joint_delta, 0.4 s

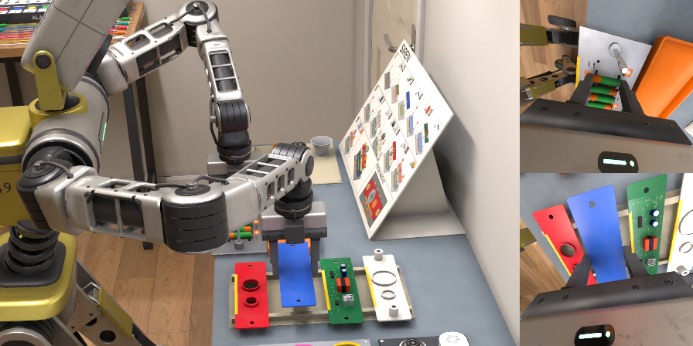R joints 103 43 -107 105 -83 80 -27, 434 -175 59, 0 0 -100, 100 -6 0, 57. L joints 108 33 -118 121 -85 67 -10, 349 105 25, 0 0 -100, 100 -6 0, 49. Torso joints 371. Base. Camera 306 -1413 912, 5 88 -47, 100 -8 -5

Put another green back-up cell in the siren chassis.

R500500500500500500500494 L499500499500499499501515 B500500500
